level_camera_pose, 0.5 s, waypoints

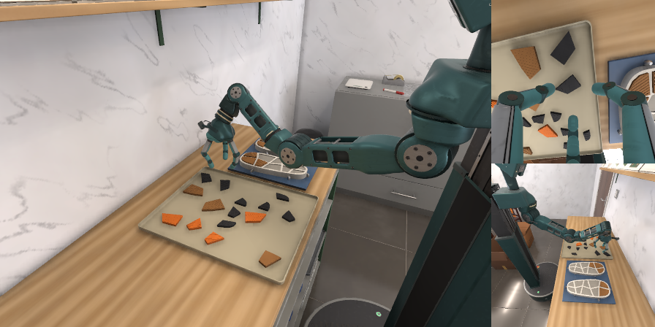R -77 527 891, 3 100 -4, 92 -1 39, 68, tips 0 -42 152, 37 21 152, -36 21 152. Base. Camera 622, 0 51 86, 100 -1 0
R481632473503600496592499539068t500500500i500500500m500500500 B500500500

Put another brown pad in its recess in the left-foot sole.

R458642457500600500587500549067t500499500
